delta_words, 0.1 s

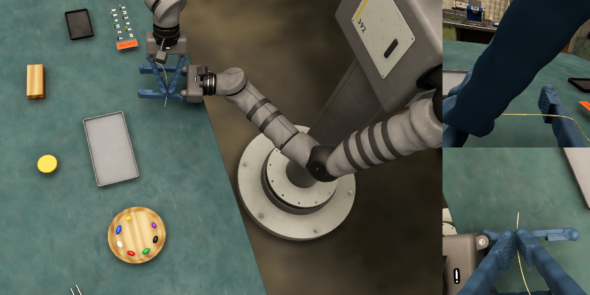R -30 1122 644, 3 92 -40, -100 0 -8, 0. L -95 1149 677, -100 0 -1, -1 0 100, 60. Camera 1203, 9 92 39, 99 -10 0

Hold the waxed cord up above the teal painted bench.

R up 6 tipaway 0 L right 6
